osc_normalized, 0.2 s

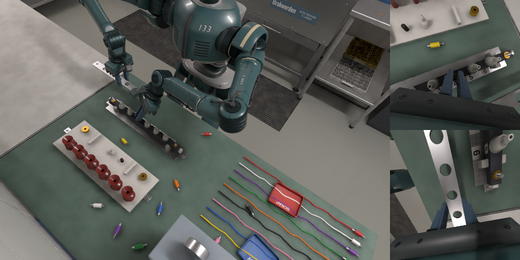R 324 -205 64, 0 0 -100, 100 1 0, 31. L 416 -14 60, 43 -26 -87, -53 -85 0, 10. Base. Camera 780 478 834, -49 -29 -82, -61 78 9

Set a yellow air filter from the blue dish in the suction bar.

[0.000, 0.000, 0.000, 0.000, 0.000, 0.000, 0.99, -0.004, 0.006, 0.037, 0.008, -0.011, 0.000, 0.41, 0.000, 0.000, 0.000]
